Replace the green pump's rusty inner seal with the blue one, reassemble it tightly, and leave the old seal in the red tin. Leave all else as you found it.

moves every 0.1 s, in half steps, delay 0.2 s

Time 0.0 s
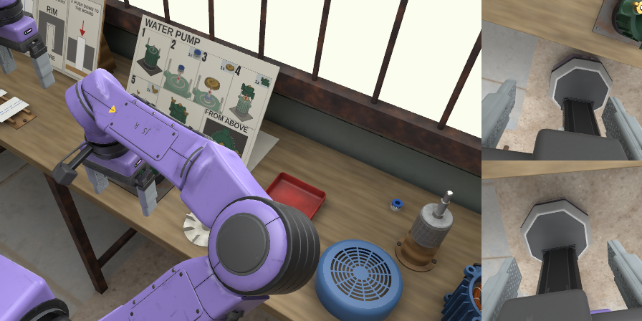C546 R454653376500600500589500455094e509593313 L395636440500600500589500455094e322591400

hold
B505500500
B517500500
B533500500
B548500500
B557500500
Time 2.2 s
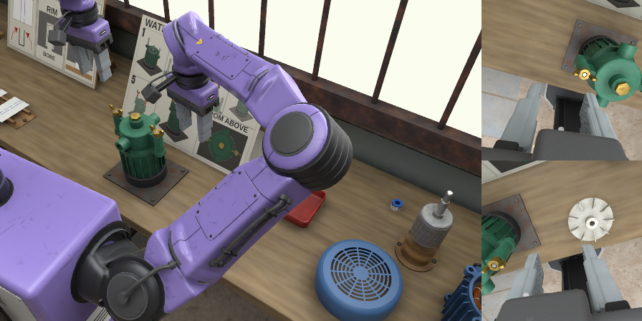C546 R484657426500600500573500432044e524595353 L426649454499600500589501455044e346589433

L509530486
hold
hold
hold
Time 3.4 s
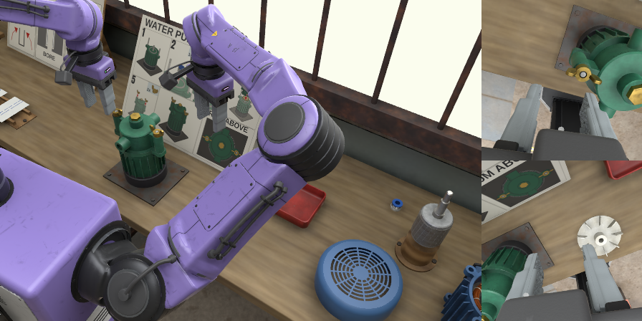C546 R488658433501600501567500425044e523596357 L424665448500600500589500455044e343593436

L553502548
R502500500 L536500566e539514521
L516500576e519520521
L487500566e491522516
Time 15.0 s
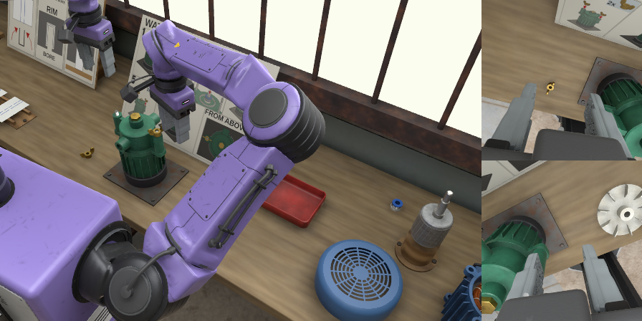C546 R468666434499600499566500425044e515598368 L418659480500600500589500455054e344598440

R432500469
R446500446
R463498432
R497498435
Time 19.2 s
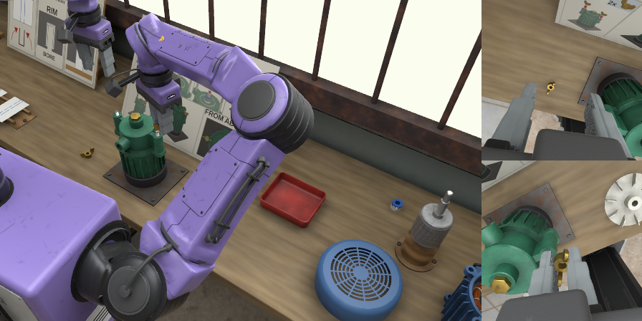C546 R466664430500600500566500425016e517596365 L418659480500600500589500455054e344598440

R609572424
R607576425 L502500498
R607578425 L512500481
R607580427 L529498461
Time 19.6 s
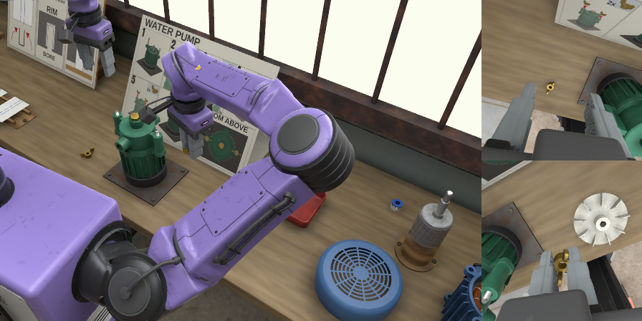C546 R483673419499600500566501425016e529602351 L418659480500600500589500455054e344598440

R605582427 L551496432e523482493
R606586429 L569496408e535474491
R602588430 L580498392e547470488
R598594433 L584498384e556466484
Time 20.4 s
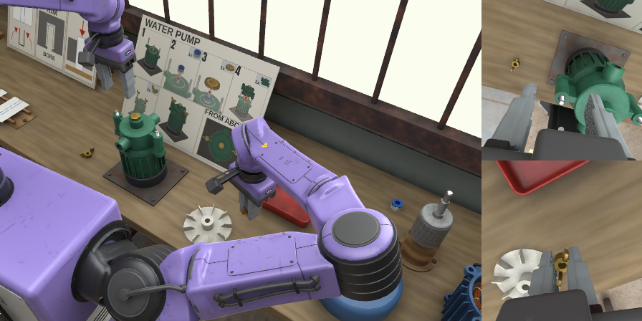C546 R513700400499600500566501425016e542619325 L437658454500600501589501455054e356591436

R509556492 L538510447
hold
hold
hold
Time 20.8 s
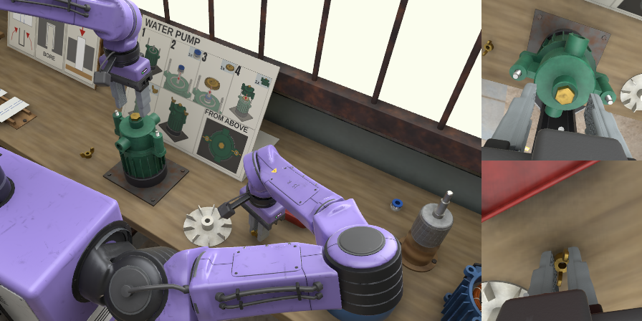C546 R516711397500600500566500425016e543623325 L445660444500600500589501455054e363588434

R500500500
hold
R500500500500500500528 L500502500
R500500500 L500518500
R500498500 L498536500
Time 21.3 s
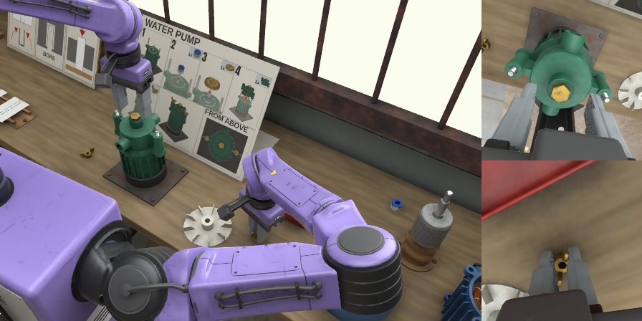C546 R516712397500600500566500425017e543623325 L445660444500600500589500455054e363588434

R500482500 L498550500
R500464502 L498550500e503518516
R500434500 L500536498
R500414500 L500518498500500500460
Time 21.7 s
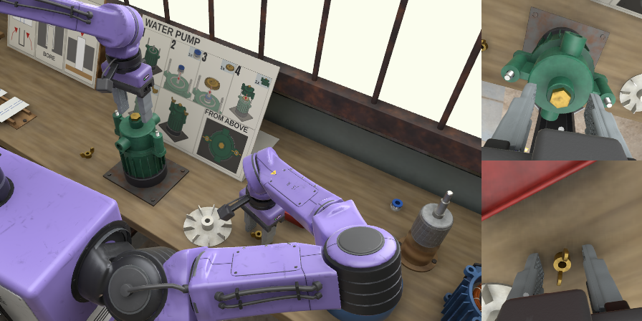C546 R516711397500600500566500425044e543623325 L445665444500600500589500455054e364589436

R500408498 L500506498500500498460
R500416498 L500502498500500500460
R500442498 L500502500500500500490
R500468500 L500502500500500500490
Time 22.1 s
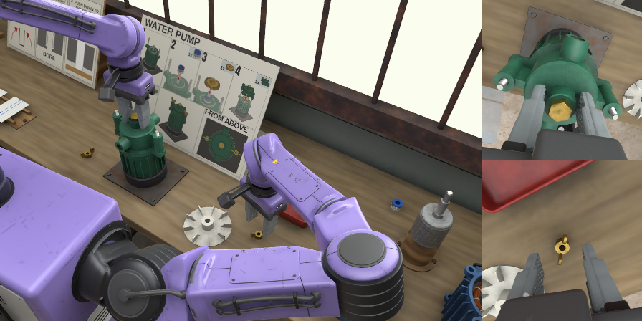C546 R516699397500600500566500425044e542620320 L445668444500600500589500455031e364591437

L500502500500500500490
hold
hold
hold
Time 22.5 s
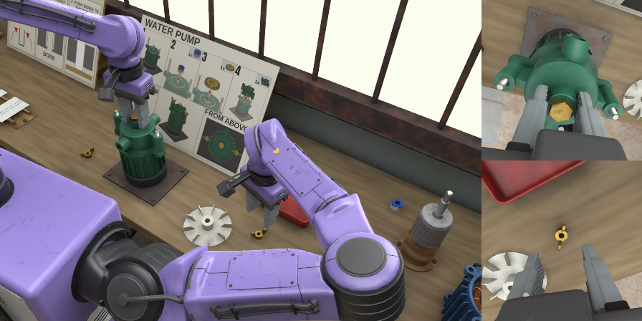C546 R516693397500600500566500425044e542619320 L445668444500600500589500455032e364591437

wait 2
R480488512500500500503 L498474500
R459474527 L498446500
R430454547 L500412500e485476479
R408442560 L496390501e480472473
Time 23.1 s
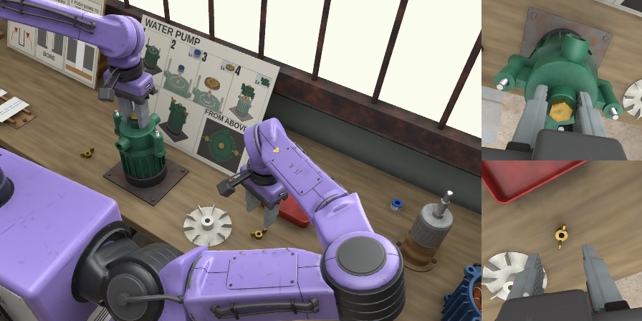C546 R515693398500600500566500425047e541618322 L445668444499600500589500455032e364590436

R394432569 L477388509e466476476
R387430575 L454400524
R383428575 L419426543
R379426576 L391454557
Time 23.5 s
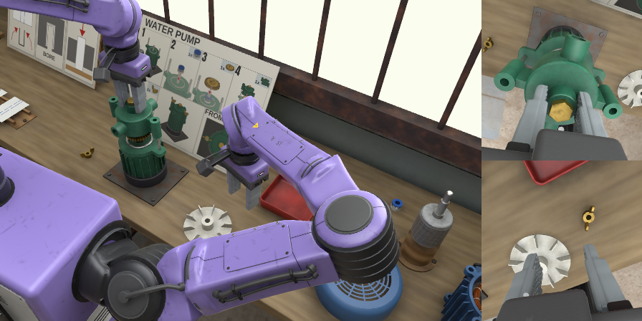C546 R502684407500600500566499425047e537608336 L444653444500600500589500455032e360586433

R379426576 L373478565e384528504
R381428576 L365494569
R381432578 L364502571
R379436578 L368506570
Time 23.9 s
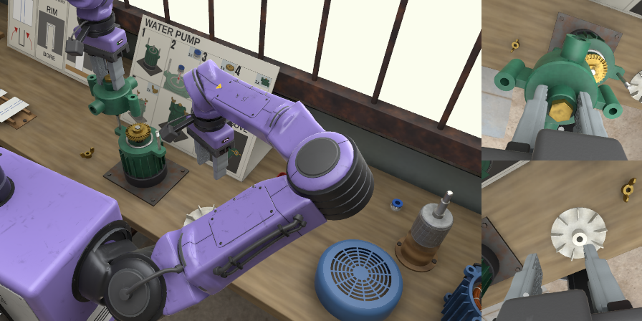C546 R484673418501600499566499425047e528600352 L428646452500600500589500455032e344589432

R377442579 L382506561e407552495
R376448581 L404504549e425548495
R374462581 L437502531e450534496
R379478578 L467498517e473518497
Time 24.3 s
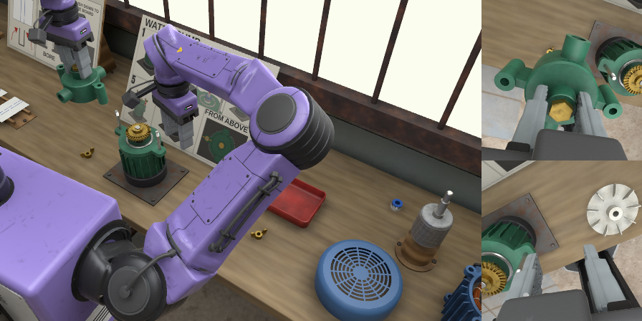C546 R466663430501600499566499425047e515595366 L408648463500600500589500455032e329596431

R401504563 Le489506498
R428524546
R460528525 L500494498
R482520512
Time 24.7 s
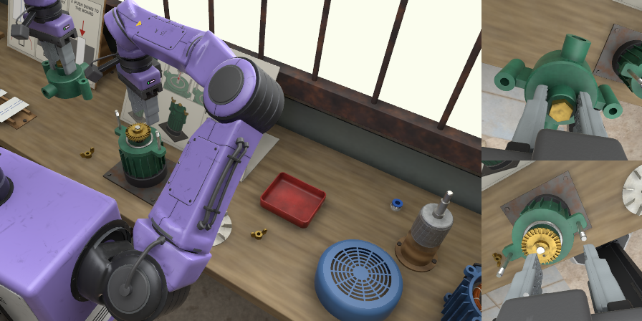C546 R448660442501600499566499425047e500596378 L402648466500600500589500455032e326599431

R495508505502500502500
hold
hold
hold
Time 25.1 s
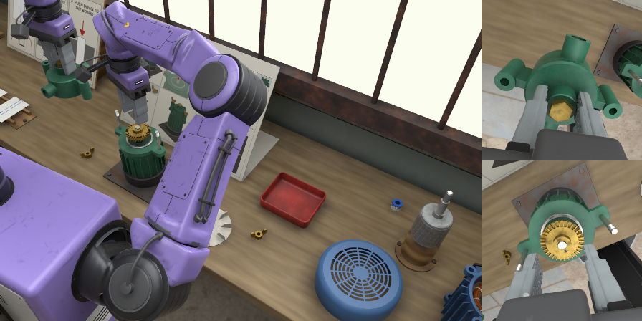C546 R445664444500600500566500425047e499598381 L402648466500600500589500455032e326599431

hold
hold
R501498496 L499494496
hold
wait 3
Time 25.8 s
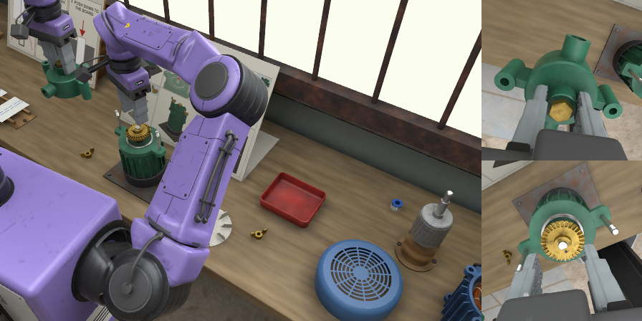C546 R445663444500600500566500425047e499598380 L402648466500600500589500455032e326599431

R500522498
R500542498
R500560498
R502558498
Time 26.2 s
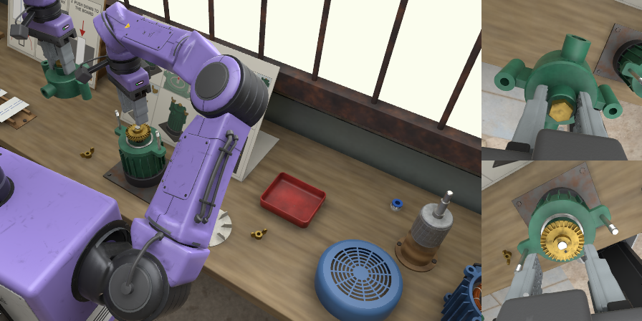C546 R445666444500600500566500425047e499598381 L402648465500600500589500455032e326599431

R502542498
R500522498
R500508498
hold
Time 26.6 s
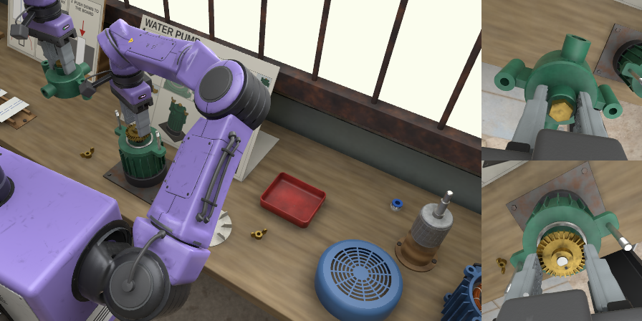C546 R445673444500600500566500425047e500601383 L402648466500600500589500455032e326599431

hold
R500500498500500500460
R500500498500500500460
R500500498500500500474
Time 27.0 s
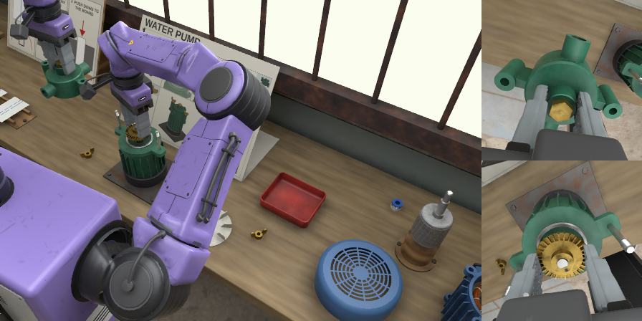C546 R445674444500600500566500425026e500602383 L402648466500600500589500455032e326599431

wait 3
R500476498
R504452501
R524432509e498470480
R548432517
